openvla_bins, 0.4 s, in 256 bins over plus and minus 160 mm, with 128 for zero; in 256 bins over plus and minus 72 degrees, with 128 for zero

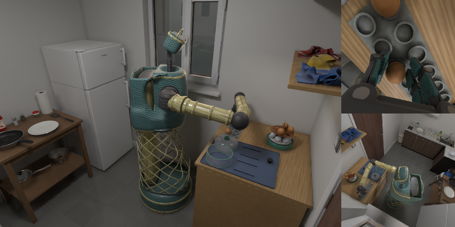R 578 66 1821, 0 88 47, 17 46 -87, 48. Base. Camera 956, 0 -88 -47

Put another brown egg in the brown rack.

128 128 128 128 127 128 93 128 128 128
